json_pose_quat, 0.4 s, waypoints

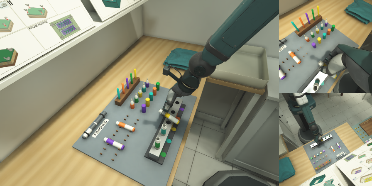R 566 58 901, 20 61 -76, 27 -79 -55, 4, tips 15 33 124, 16 61 125, 7 44 66. Camera 434 451 1383, 38 -62 -68, -87 -49 -4
{"arm": {"position": [0.566, 0.058, 0.901], "rotation": [0.312, -0.934, -0.099, -0.143], "gripper": 0.004, "thumb": [0.015, 0.033, 0.124], "index": [0.016, 0.061, 0.125], "middle": [0.007, 0.044, 0.066]}}

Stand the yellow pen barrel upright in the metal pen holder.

{"arm": {"position": [0.555, 0.059, 0.923], "rotation": [0.291, -0.876, -0.170, -0.344], "gripper": 0.000, "thumb": [0.017, 0.046, 0.120], "index": [0.017, 0.050, 0.122], "middle": [0.007, 0.044, 0.063]}}
